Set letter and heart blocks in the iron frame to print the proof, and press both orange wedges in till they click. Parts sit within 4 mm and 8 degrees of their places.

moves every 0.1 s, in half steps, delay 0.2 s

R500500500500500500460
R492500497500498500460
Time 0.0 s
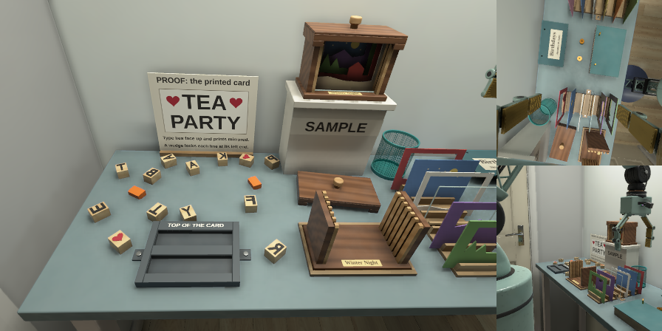C537 R634554372500600500504500400176e641378298

R481502492499496498460
R456504481500490496460
R428506470501482493460
R407506462502476490460
R394506457502474490460
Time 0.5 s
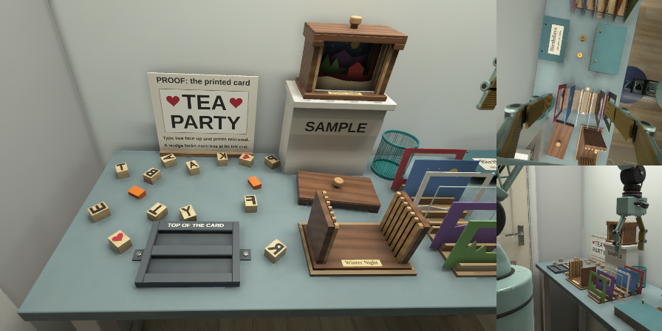C537 R628555369502600500510500400129e638378297

R387508458502472490460
R385510463503472492460
R383514471501472493468
R381518479501470493500
R380522490503470492500
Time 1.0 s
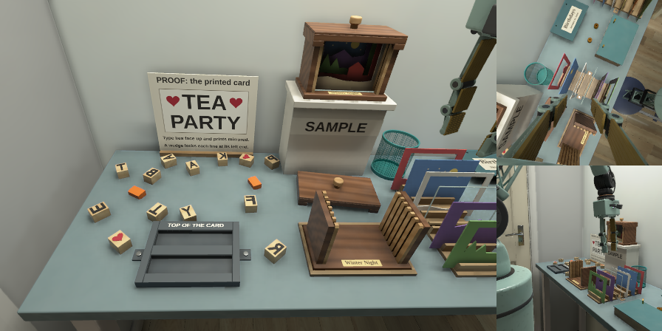C537 R599557358512599505534500406057e617377291

R381524501504470494500
R383526511505472496500
R384530522505472496500
R388532535507472497500
R392534547507472497500
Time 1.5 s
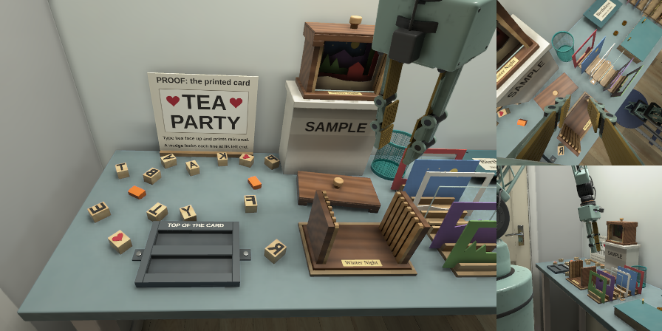C537 R567563358519597512558499419046e593385290

R398534555507474497500
R404536563508476498500
R410538571508478498500
R415538578509478500500
R414540580509478500500
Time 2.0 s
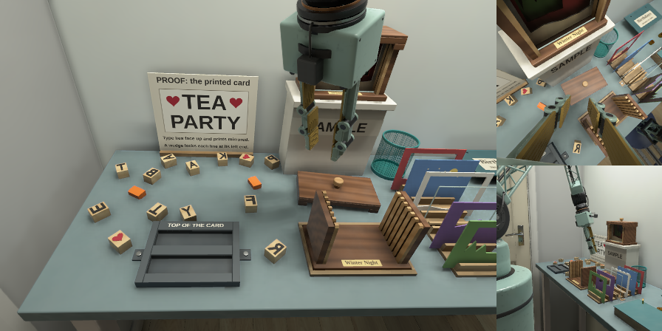C537 R539572371521595521575498434046e573399296

R417540581511478499500
R419538580512478501500
R419538580512478501500
R424538578512478501500
R430540573512480501500
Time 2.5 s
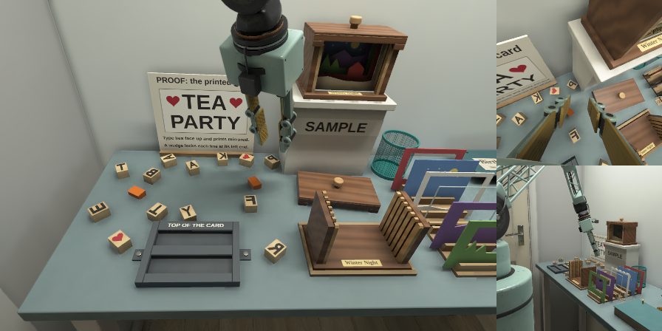C537 R516583391520594529587497450046e558419304

R452536558510486502500
R477528540508492503500
R493518523
hold
R504500505504498503500
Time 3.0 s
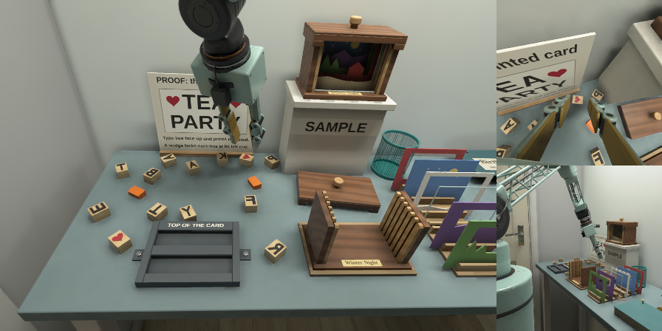C537 R502592405517592536592498461047e549436311

hold
hold
hold
hold
R497516499
R496532500
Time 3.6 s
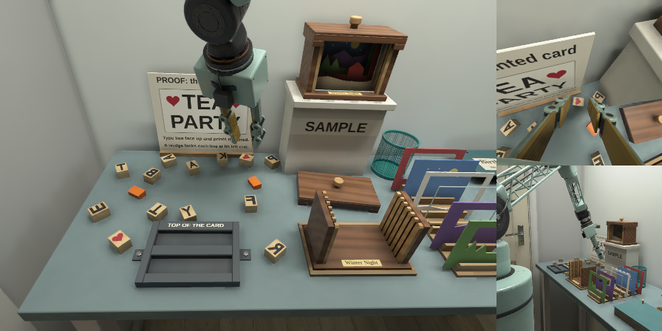C537 R503592406516591538592500461047e550435311

R497540504
R502534508
R504520505
R501508502
hold
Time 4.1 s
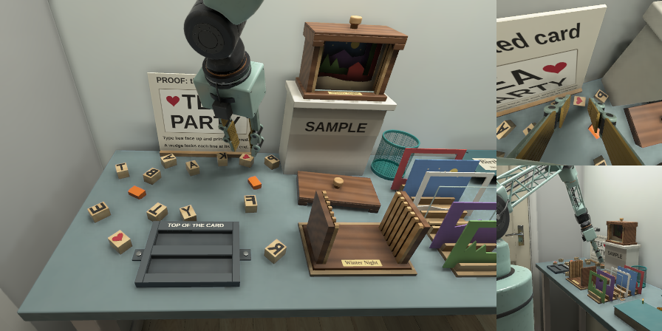C537 R502599407516591537592500461047e548441313

hold
hold
hold
R502510504
R503522507
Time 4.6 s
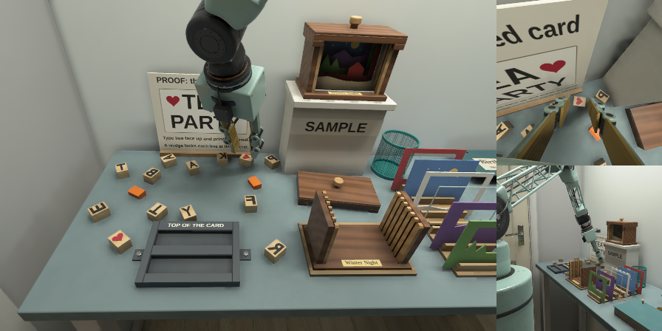C537 R502600407516591538592500461047e548441314

R505528511498498501500
R506524508
R504514505
hold
hold
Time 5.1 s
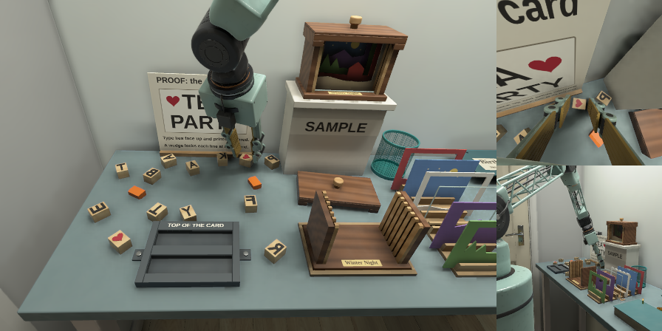C537 R504605409515592537593500462047e548445316

R500500500500500500460
R500500500500500500460
R500500500500500500460
R500498500500500500461
hold
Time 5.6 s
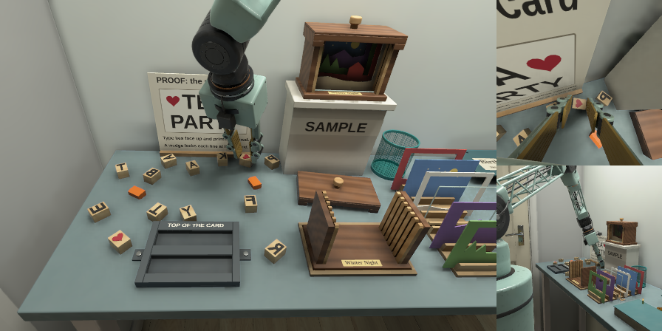C537 R503606409515592537593500462035e548445316

hold
R500500500
hold
hold
hold
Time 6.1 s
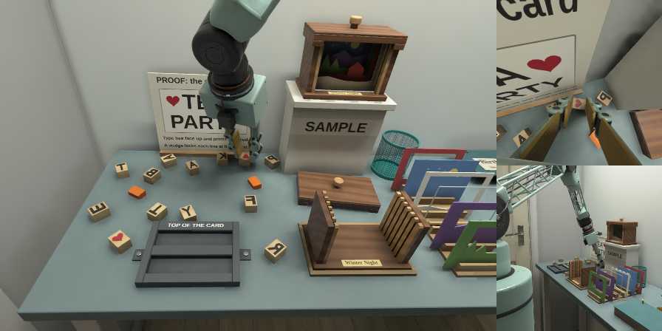C537 R503606409515592537593500462033e548445316

R500488500
R500472496500502500500
R496458473500512500500
R490454445500526500500
R482466416499540498500
R479484395498552496500
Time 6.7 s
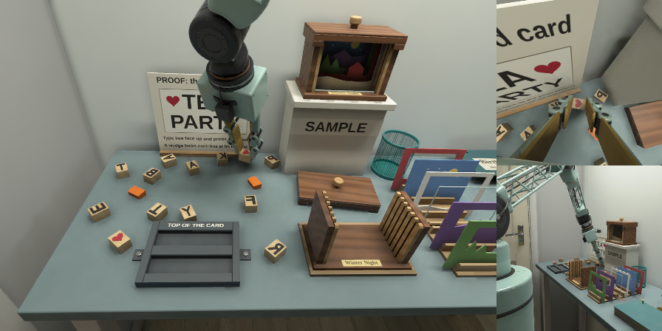C537 R503599405516592536590501457033e549441314

R477498387498556496500
R478498384498558496500
R478496384497558499500
R478498384496558500500
R478498384495556498500
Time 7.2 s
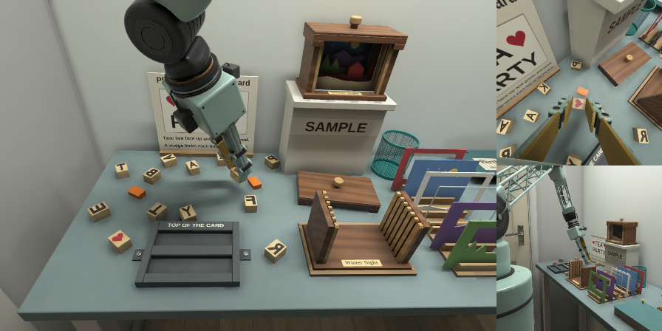C537 R498595377531591526561502421033e539437301

R480498388495556498500
R483502398496552500500
R486508409496546500500
R490514436494534501500
R495516465496520500500
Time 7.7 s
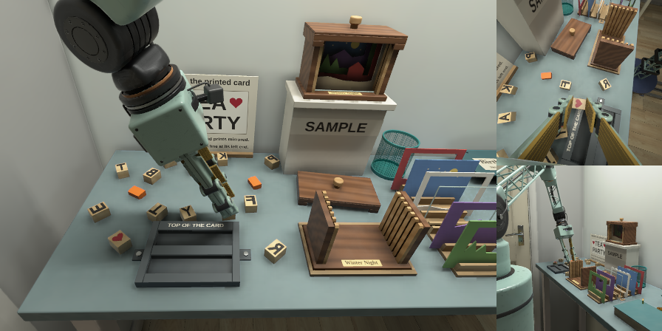C537 R493595348539592509517503401033e531438291

R498512486
hold
R500502500498502501500
hold
hold
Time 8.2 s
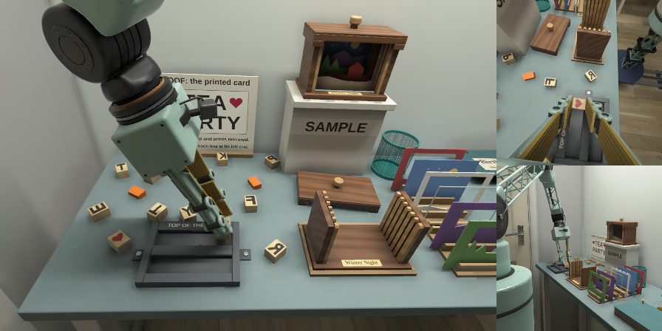C537 R491597341540592502504501400033e529440290

hold
R500508500
R502516499500498500500
R503526501
R503528501
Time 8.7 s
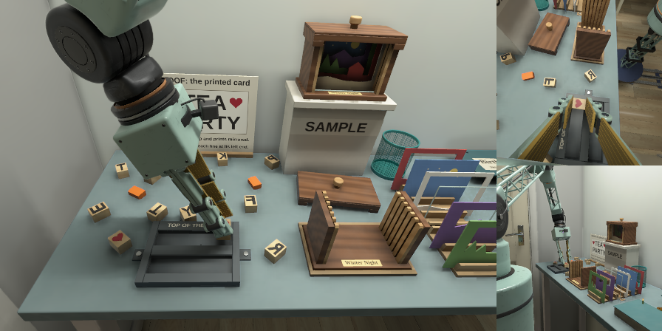C537 R492599341540592501504500400033e529440291

R504522500
R504514500
R503506501
hold
hold
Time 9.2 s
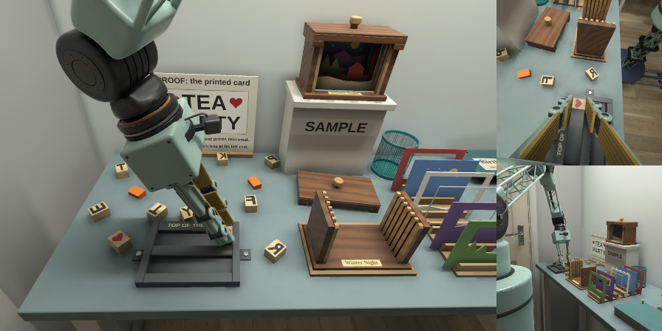C537 R492604341540592502504500400033e528444292

R502502499500500500514
hold
R500500500
hold
R500498500
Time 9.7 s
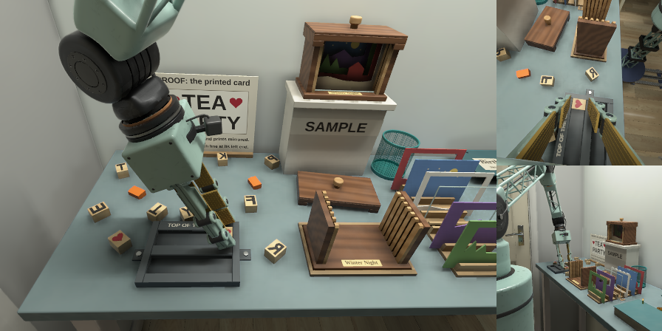C537 R493604341540592502504500400047e528444292

R500486500
R495474504501498502500
R470468521501494506500
R444472540502490513500
R421484557501486517500
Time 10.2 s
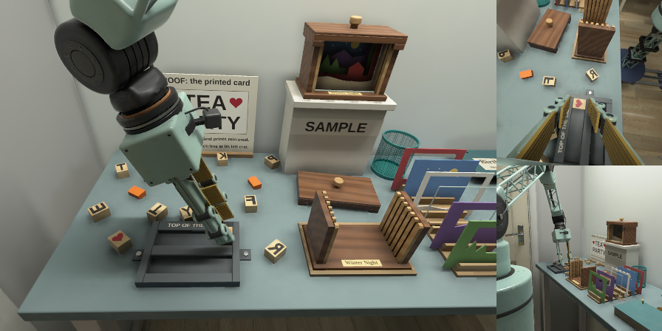C537 R492601342539592502506500400047e529442292

R412494566501484522500
R405500571502482523500
R405502571503482525500
R405500571502480528500
R405502571502480528500
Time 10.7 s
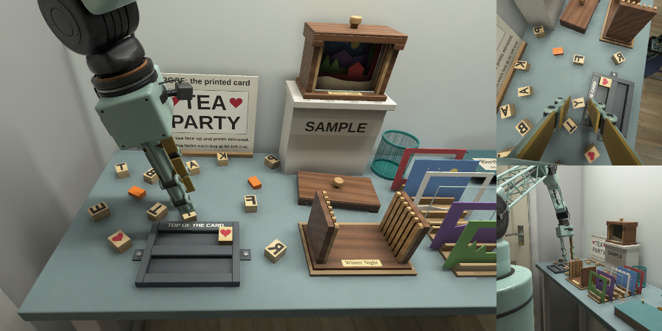C537 R470597358523597507519502402047e529446295

R404502574500480529500
R404504574499480527500
R404504574500480529500
R405504571500482529500
R418506565499484525500
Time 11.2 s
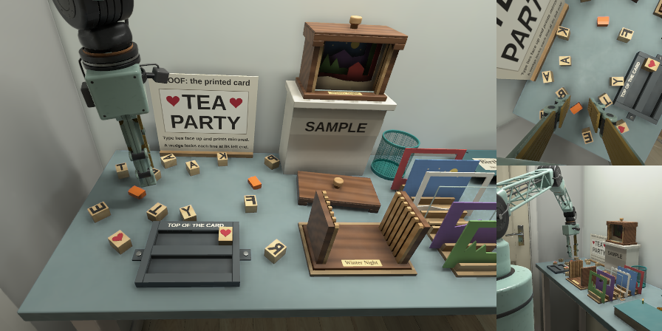C537 R444597377502600506535505407047e527462304

R427512557499486522500
R443518543500488518500
R462518527500492513500
R478516515
R490508507
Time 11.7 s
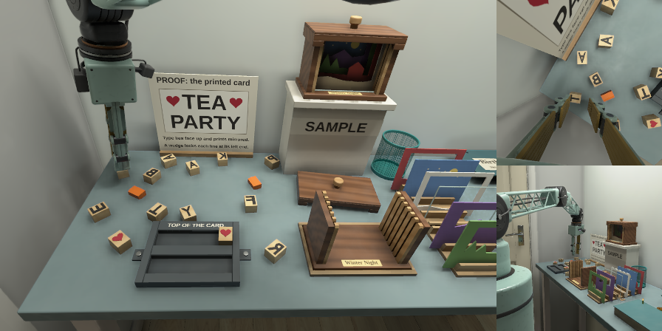C537 R426599390486599503546509412047e526490313

R495500504503500505500
hold
hold
hold
hold
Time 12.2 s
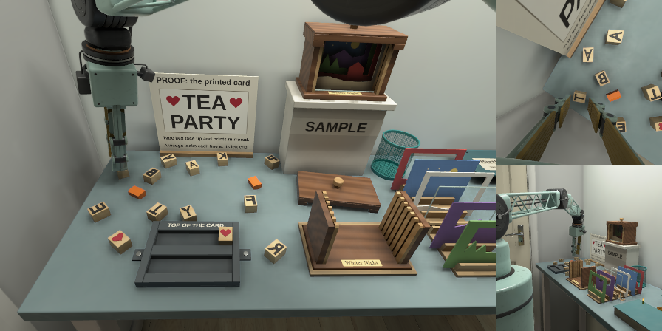C537 R424601392483598503546511412047e526493314

hold
R497512499
R496524500
R496530502
R496524502
R498512501500502500500
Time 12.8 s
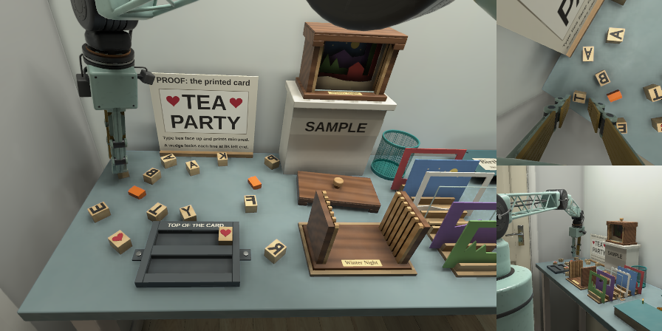C537 R424603392483598503546511412047e526495314

R498508501
hold
R500498500500500500460
R500498500500500500460
R500500500500498500460
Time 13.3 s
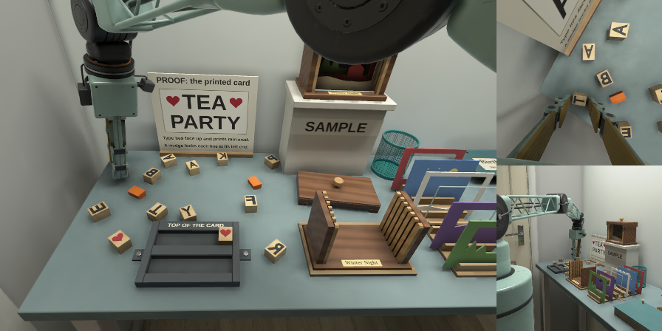C537 R424607392483599503545511412047e526500314

R500500500500498500460
hold
R500500500
hold
hold
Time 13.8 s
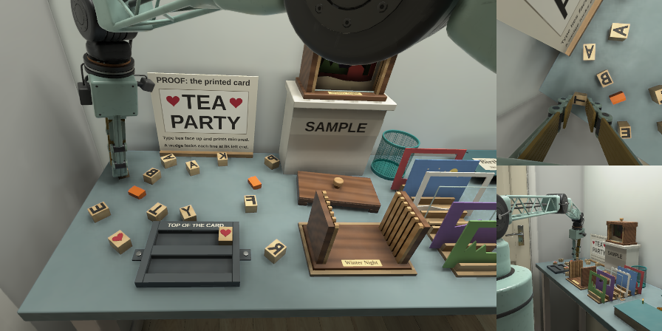C537 R423607392483599503546510412034e526500314

hold
hold
R500488500
R502474499500502500500
R513460490500504500500
R527458478497506499500
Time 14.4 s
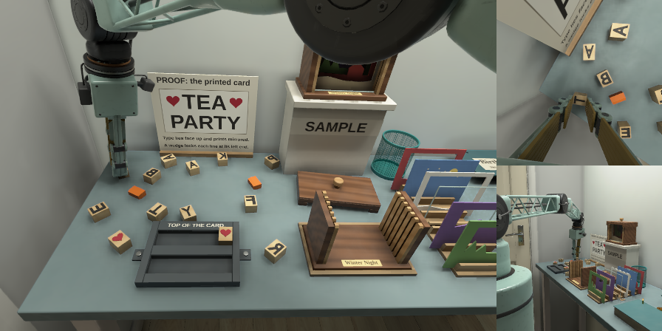C537 R423606392483599503546511412033e526499314

R540464468497508499500
R549478459496508497500
R555490452496510497500
R563494446496512495500
R575494438496514495500
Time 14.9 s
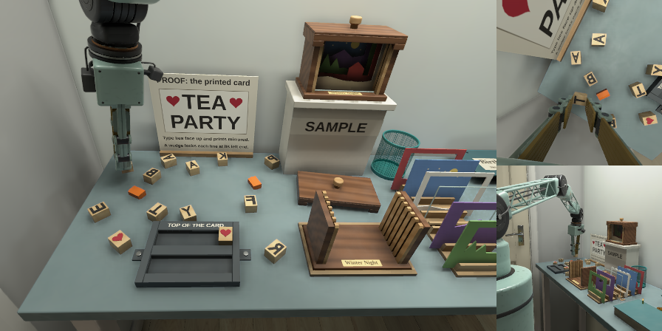C537 R431597386482598503541511409033e530471311

R581496433495516494500
R586496429493518494500
R587496426493518494500
R590496424492516493500
R590496424492516493500
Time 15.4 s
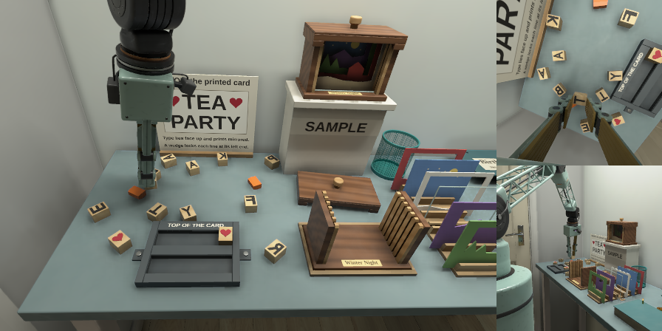C537 R451596369482598505527509404033e538442304

R590498424492518493500
R587500426493518494500
R578504432493516494500
R565508445493512494500
R541514465493508494500
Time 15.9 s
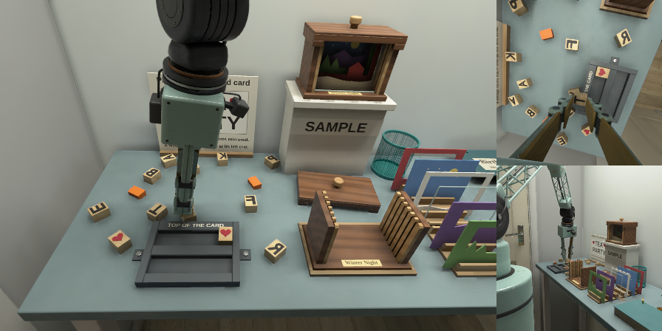C537 R475595349484599505511506401033e547422296

R520516482494504496500
R506512495
R502504499
hold
hold
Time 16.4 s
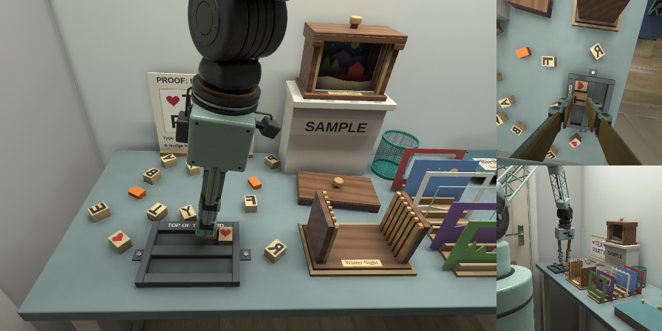C537 R486598341486599502504503400033e549418294

hold
R498508501
R498518501
R501528502502500499500
R503530501
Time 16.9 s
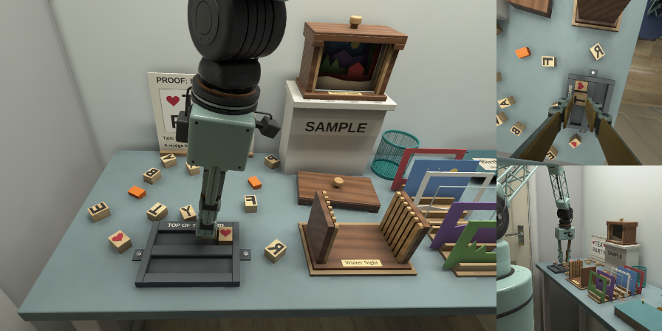C537 R485598341486599502504502400033e549418294

R503524501
R503516501
R503508501
hold
hold
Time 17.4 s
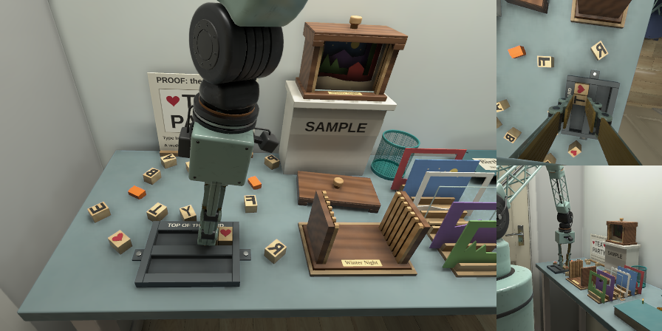C537 R486605341486599503504503400033e547422296

R502502499500500500513
hold
hold
hold
hold
hold
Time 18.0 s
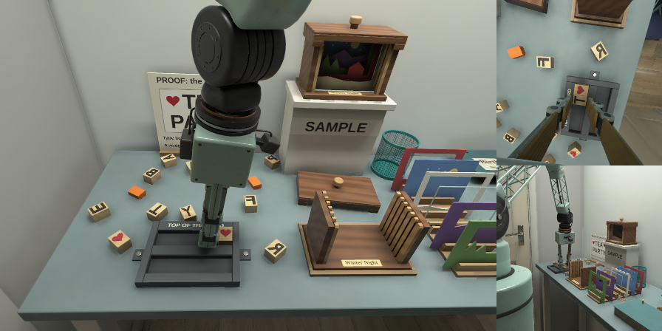C537 R486605341486599503504504400046e547422296

R498492501
R498478501
R478470506500508500500
R443472516498522501500
R408484526497534499500
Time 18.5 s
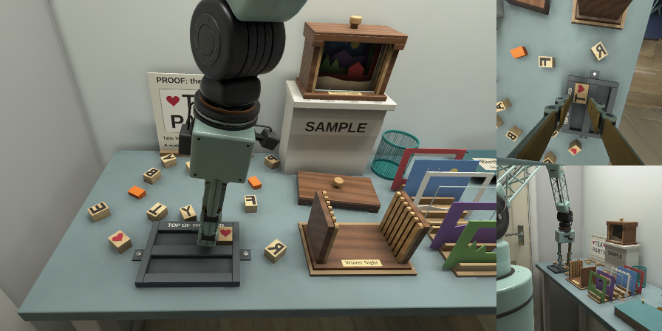C537 R486602341486599503503504400046e548421296

R390494530497540499500
R381500530501542502500
R379500530502544504500
R378500531502544504500
R378502533502544504500
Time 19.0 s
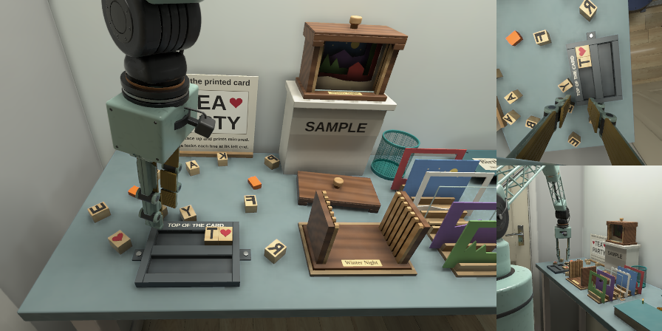C537 R460599348489599505470501405046e538430293

R382506531503542505500
R392508529503538507500
R416512524503530507500
R445518515503518505500
R473516508503508505500
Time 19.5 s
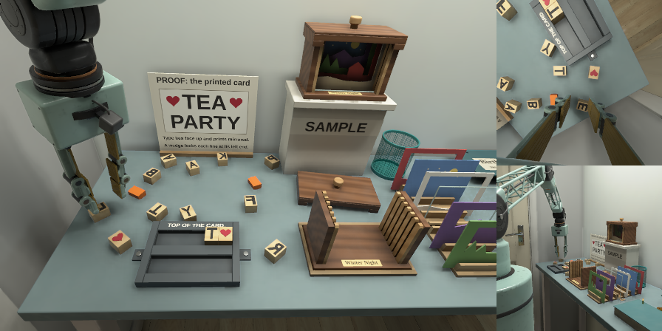C537 R430599356492599508436501423046e523454293

hold
R499502503503500505500
hold
hold
R500512500501502502500
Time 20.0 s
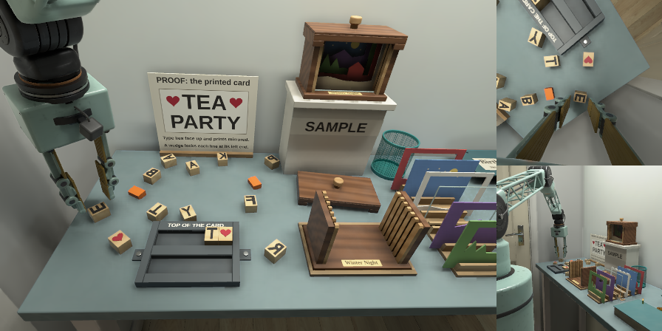C537 R424602357490599510432500427046e520462293

R497520499501504502500
R497528499500504500500
R498524501500504500500
R498514501
hold
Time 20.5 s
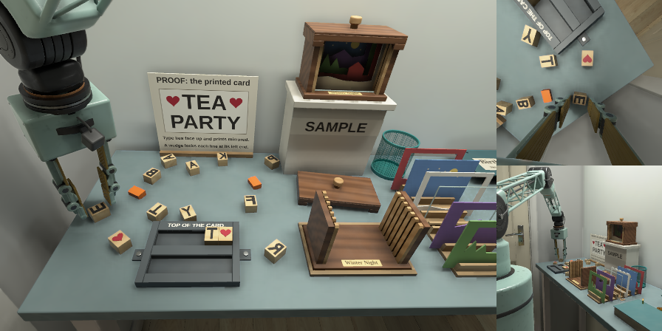C537 R424606357490599510430500429047e519464293

hold
R502500499500500500460
R500500500500500500460
R500500500500500500460
R500500500500500500461
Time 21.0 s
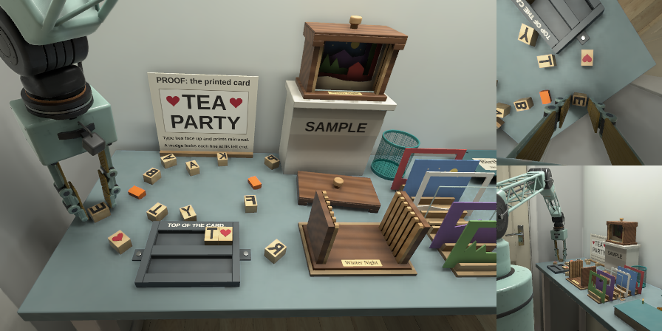C537 R424607357490599510429500429045e519465293

hold
hold
hold
hold
hold
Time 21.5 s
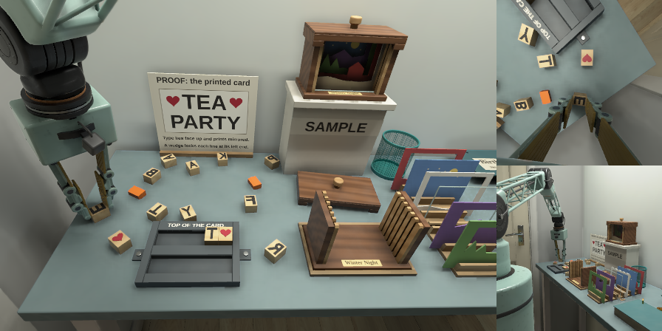C537 R424607357490599510429500429033e519465293

hold
R501488502
R504472500
R525456493500490500500
R551452482500478500500
R581464475497466499500
R603480469496456497500
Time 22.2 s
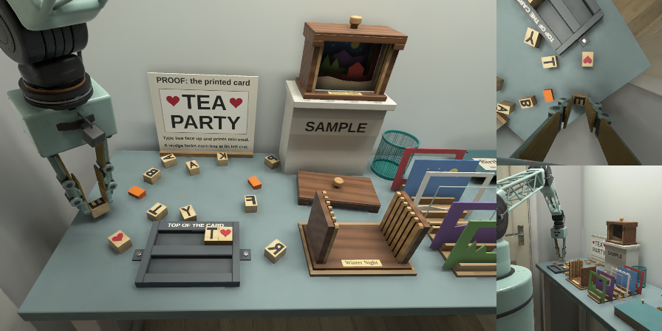C537 R426602357489599510431500427033e521459292

R612496465496452497500
R615496463497452495500
R615494463497452495500
R612498465497452493500
R603500469495454494500
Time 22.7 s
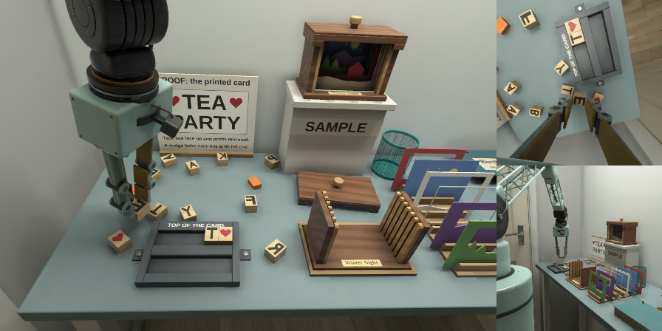C537 R452597349484598507464501407033e535433292

R588506472496460495500
R559514481496474495500
R532516489497486495500
R511512495497494495500
hold
